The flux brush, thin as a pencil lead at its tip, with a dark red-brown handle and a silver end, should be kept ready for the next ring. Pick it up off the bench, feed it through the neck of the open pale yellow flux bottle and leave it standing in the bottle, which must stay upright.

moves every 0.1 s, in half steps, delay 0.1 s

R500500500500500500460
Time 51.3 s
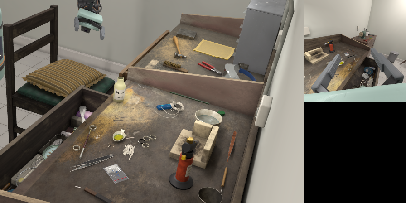C530 R465629570515507401406472484080e426535626

R499502493504500500460
R500508479512502499460
R501520453526506498500
R502536424542510498500
R506550401556512498460
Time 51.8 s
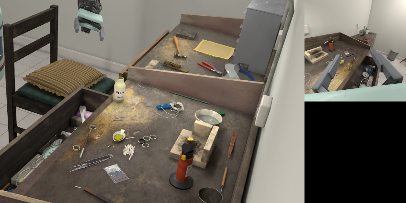C530 R465631566513514402405473483057e425532620

R507560386565514497471
R507568381570516497500
R507570381573516496500
R507572386573516496500
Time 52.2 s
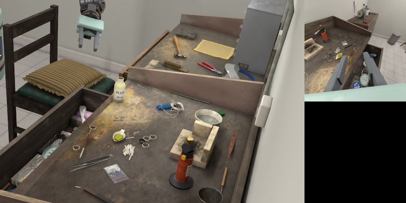C530 R467640548506546412403480483022e424526600

R506572387574514497500
R508570393573514496500
R508570397573514496500
R508568400571516495500
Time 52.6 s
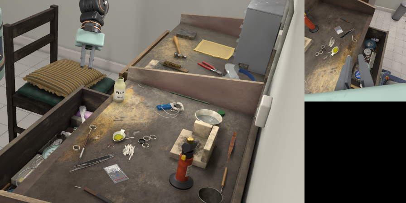C530 R468654529499580440402489486015e420525576

R510568401574516494500e458546316
R511568404574516494500e453566318
R512570406574516494500e447590315
R512570411574514494500e436616311
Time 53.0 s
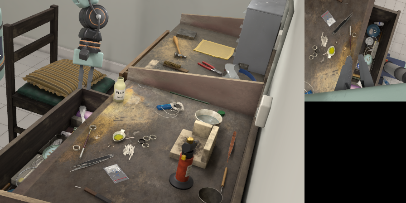C530 R469663515497595470401494491015e413534547

R512568414574516494500e430644314
R510568419574516494500e432666336
R510566426574516494500
R508562434571514495500
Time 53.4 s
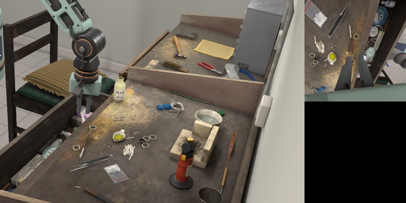C530 R471674501498600509400499499015e404558521

R507556445562512495500
R505552453555512495500
R506544464545510497500
R504536472535508498500
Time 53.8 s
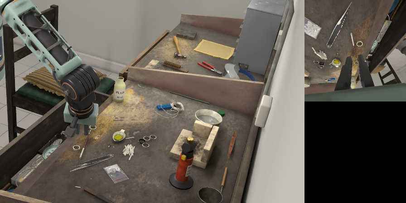C530 R472683492502591542400500506015e402587513

R501524485523506499500
hold
R497504496505502498500
hold
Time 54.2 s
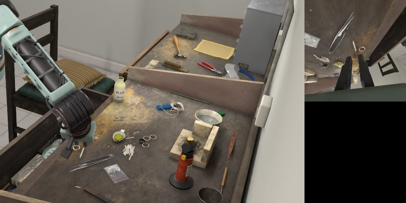C530 R473687490504585553400500509015e405601516

R500500500
hold
hold
R501514507
R501530514
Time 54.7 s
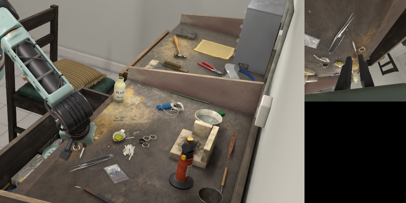C530 R473687489505584554400500509015e405602516

R504550527500498500500
R504560531
R503556529
R500542516
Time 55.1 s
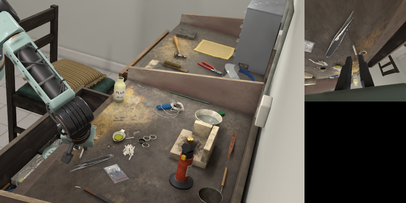C530 R473696494504584554400500508015e405606517

R500526509
hold
hold
hold
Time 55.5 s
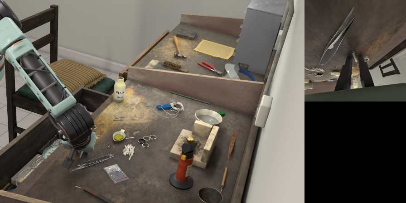C530 R473699495504584554400500508014e406608518

R500502500500500500493
R500502500500500500493
R500502500500500500493
hold
hold
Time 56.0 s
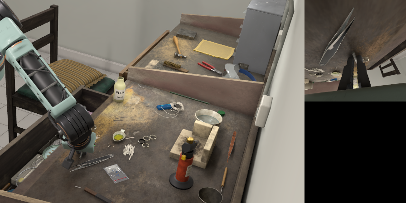C530 R473699495504584554400500508006e406608518

hold
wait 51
R501482503496498498500
R503462504493494496500
R505430507483488489500
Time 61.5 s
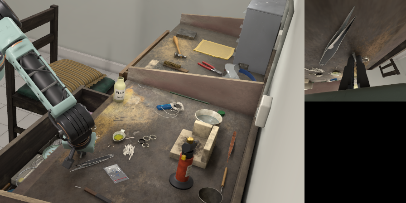C530 R474696495505585552400501506006e405604517

R506408514476480485500
R509390521468474478500
R512380529460468474500
R514376537454462468500
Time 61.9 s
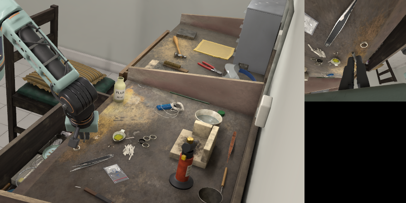C530 R476680498509593537401513491006e400578512

R519378544448458465500
R520386552446456464500
R524396556446454464500
R527404560446454464500
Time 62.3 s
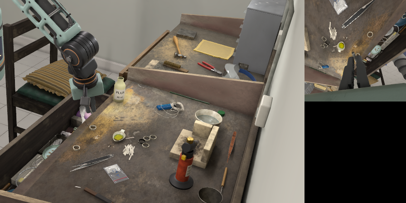C530 R479662505521597512411524463006e394549518

R528412565446454464500
R533418570446456464500
R533426577446456464500
R534434580450458466500
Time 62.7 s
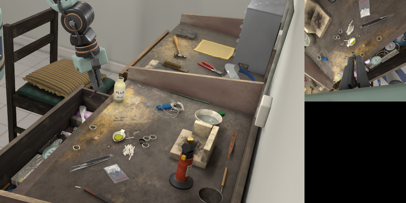C530 R483651514537593493425525438006e395529533

R531446578459464471500
R526456571466470475500
R523462562471474478500
R522466557474478481500e554470649
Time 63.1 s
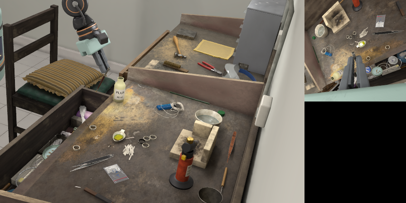C530 R488643527554583482444520420006e404517558

R521470550477482483500
R514478537483488489500
R509486521
R504492509495498497500
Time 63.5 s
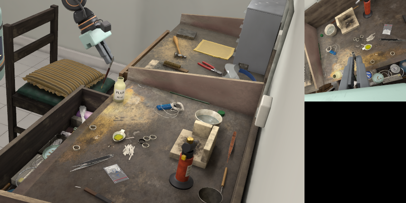C530 R491640533560577479450515415006e410515575

hold
hold
hold
hold
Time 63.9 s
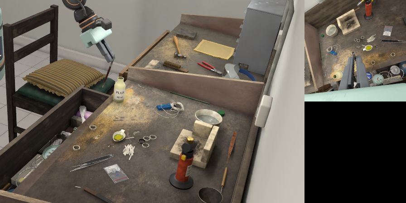C530 R491639533560577479450515415006e410515576

R499500502500498500500
R505498516496496498500
R510496537493494496500
R518492571489492492500
R527488598485488490500
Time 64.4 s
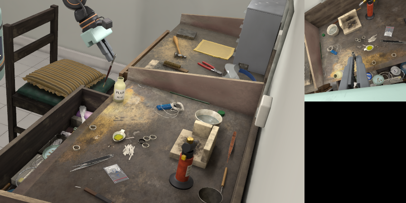C530 R493639540563575478454513412006e412515582

R532484617482486488500
R533482624480484487500
R535482630479484484500
R533484629479484484500
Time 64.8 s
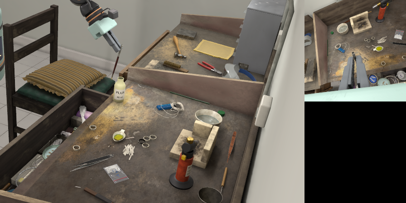C530 R498637559570568476462507408006e415517604

R530496621480484487500e504530627
R525510605483486489500
R516530572489490492500
R505546541
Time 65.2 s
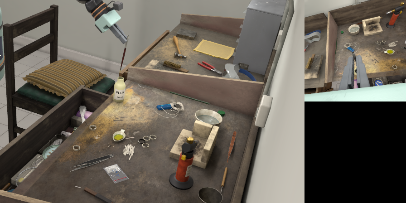C530 R502638574575562476469501405006e416522622

R498560517
R494570506498500499500
R494580503
R494586503
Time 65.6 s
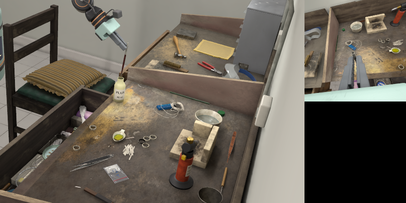C530 R501648576576561476470500405006e422531627

R492590502e546574511
R490586501
R492572502
R492554502
